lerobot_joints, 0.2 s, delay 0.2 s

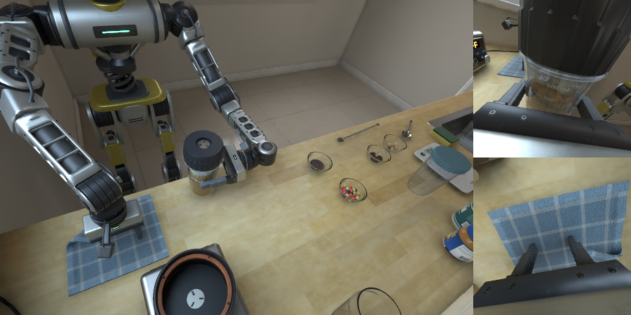R joints 90 5 -121 36 -65 71 26, 608 -128 16, 2 0 -100, 1 -100 0, 61. L joints 43 15 -11 50 101 -99 91, 525 107 84, -12 -98 -14, -99 12 0, 86. Torso joints 475. Camera 929 -54 633, -56 38 -74, 45 89 12
{"right_j1.pos": 89.5, "right_j2.pos": 5.5, "right_j3.pos": -121.1, "right_j4.pos": 35.9, "right_j5.pos": -65.0, "right_j6.pos": 70.9, "right_j7.pos": 26.1, "right_grip.pos": 55, "left_j1.pos": 43.4, "left_j2.pos": 15.3, "left_j3.pos": -11.3, "left_j4.pos": 49.7, "left_j5.pos": 101.1, "left_j6.pos": -98.7, "left_j7.pos": 90.6, "left_grip.pos": 78, "t1.pos": 474.9}

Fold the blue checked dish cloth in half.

{"right_j1.pos": 89.5, "right_j2.pos": 5.4, "right_j3.pos": -121.2, "right_j4.pos": 36.4, "right_j5.pos": -65.5, "right_j6.pos": 69.8, "right_j7.pos": 25.3, "right_grip.pos": 55, "left_j1.pos": 43.4, "left_j2.pos": 15.4, "left_j3.pos": -11.2, "left_j4.pos": 49.8, "left_j5.pos": 101.2, "left_j6.pos": -98.8, "left_j7.pos": 90.8, "left_grip.pos": 69, "t1.pos": 475.0}
